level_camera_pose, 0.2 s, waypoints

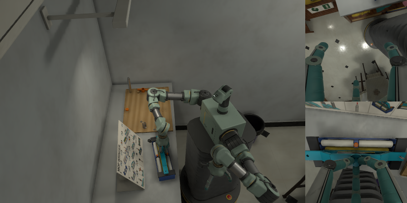R -19 1497 1004, -6 100 -5, 34 7 94, 11, tips 0 -14 145, 12 7 145, -11 6 144. L 273 1295 673, 0 100 0, -30 0 95, 142, tips 0 82 147, 71 -41 147, -71 -41 147. Base. Camera 1624, -4 71 71, 100 6 0
R495874501494600495534507594011t500500500i500500500m500500500 L568824418500600500470500595142t500500500i500500500m500500500 B500500500

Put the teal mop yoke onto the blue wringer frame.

R496874501494600495533507594000t500505498i494496497m505497498
